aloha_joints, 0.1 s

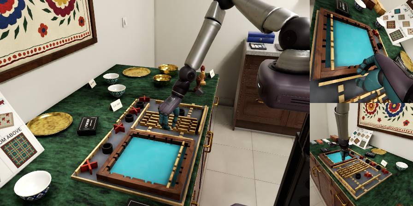R joints 42 73 34 107 -65 0 -19, 468 17 83, -6 -6 -100, 60 80 -8, 14, tips 15 32 124, 24 61 125, 6 62 126, -10 40 66, -21 39 60. Torso joints 895. Base. Camera 256 861 643, 28 -84 -46, -95 -32 -1
[0.727, 1.272, 0.594, 1.871, -1.133, -0.002, -0.335, 0.15, 0.015, 0.032, 0.124, 0.024, 0.061, 0.125, 0.006, 0.062, 0.126, -0.010, 0.040, 0.066, -0.021, 0.039, 0.060, 0.895, 0.000, 0.000, 0.000]

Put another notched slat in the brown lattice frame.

[1.017, 1.513, 0.933, 1.768, -1.142, 0.421, -0.765, 0.15, 0.015, 0.032, 0.125, 0.024, 0.061, 0.125, 0.006, 0.062, 0.126, -0.010, 0.040, 0.065, -0.021, 0.039, 0.060, 0.891, 0.000, 0.000, 0.000]
